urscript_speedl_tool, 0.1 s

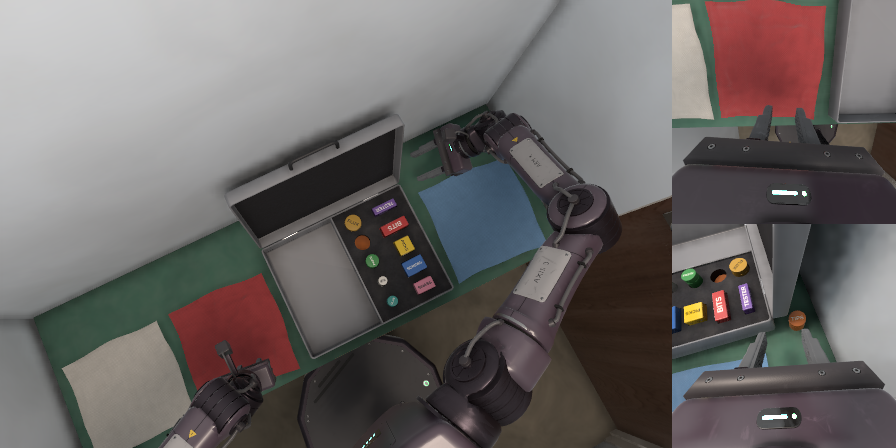R 204 1215 363, -68 71 -17, -24 0 97, 50. L -185 1166 -105, -7 98 19, 94 0 34, 33. Base. Camera 2110, 0 98 18, 100 0 0

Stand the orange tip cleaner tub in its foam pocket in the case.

speedl(in_tool([-0.026, 0.025, 0.070, 0.00, 0.00, 0.00]), a=5) # right
rq_move(139) # right
speedl(in_tool([0.000, 0.000, 0.000, 0.00, 0.00, 0.00]), a=5) # left
rq_move(179) # left
set_base([0.000, 0.000, 0.00])
